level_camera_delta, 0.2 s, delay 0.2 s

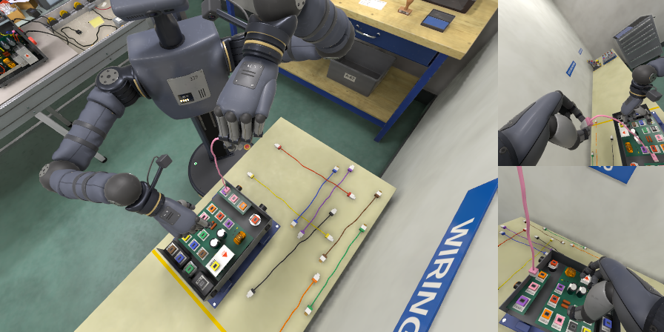R -191 635 155, 18 96 21, 75 0 -66, 40, tips 15 9 125, 15 84 125, 6 44 74, -10 40 66, -22 39 59. L -52 339 212, -13 95 -29, 38 31 87, 5, tips 15 -32 124, 16 -58 125, 7 -45 62, -10 -43 56, -22 -42 50. Base. Camera 862, -7 90 43, 100 8 0

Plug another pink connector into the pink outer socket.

R523499526499498500480t500513500i500484500m500500499r500500499l501500499 L500500500500500500495t501490497i502510497r500500500l500500500 B500500500
